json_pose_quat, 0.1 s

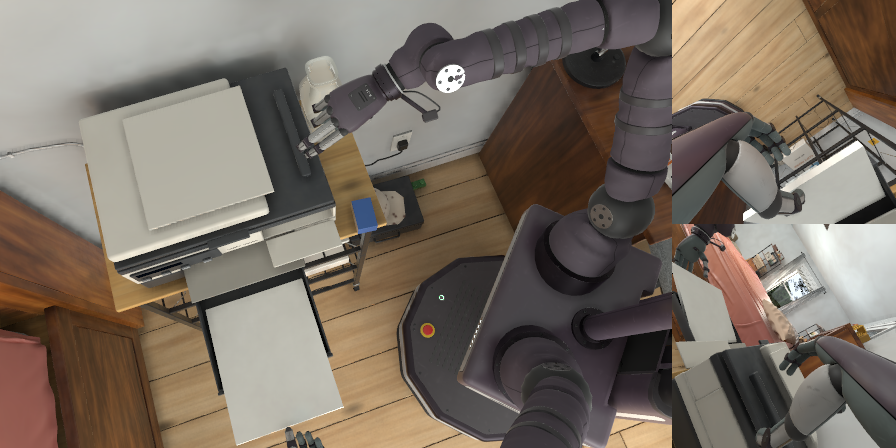R 634 -40 1102, 49 23 -84, 26 88 40, 84, tips 15 -8 140, 23 92 141, 6 92 140, -9 32 70, -22 32 63. L 449 474 906, 68 -69 -27, 20 -18 96, 50, tips 15 -9 140, 21 -74 141, 4 -74 140, -13 -75 136, -28 -78 121. Camera 424 349 1977, 13 -27 -95, -90 -44 1
{"right": {"position": [0.634, -0.040, 1.102], "rotation": [0.228, 0.179, 0.942, 0.167], "gripper": 0.084, "thumb": [0.015, -0.008, 0.140], "index": [0.023, 0.092, 0.141], "middle": [0.006, 0.092, 0.140], "ring": [-0.009, 0.032, 0.070], "little": [-0.022, 0.032, 0.063]}, "left": {"position": [0.449, 0.474, 0.906], "rotation": [0.562, 0.735, 0.307, 0.226], "gripper": 0.050, "thumb": [0.015, -0.009, 0.140], "index": [0.021, -0.074, 0.141], "middle": [0.004, -0.074, 0.140], "ring": [-0.013, -0.075, 0.136], "little": [-0.028, -0.078, 0.121]}}

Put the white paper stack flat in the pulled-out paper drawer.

{"right": {"position": [0.610, -0.041, 1.084], "rotation": [0.248, 0.081, 0.950, 0.173], "index": [0.024, 0.092, 0.141]}, "left": {"position": [0.438, 0.480, 0.901], "rotation": [0.520, 0.764, 0.317, 0.212]}}
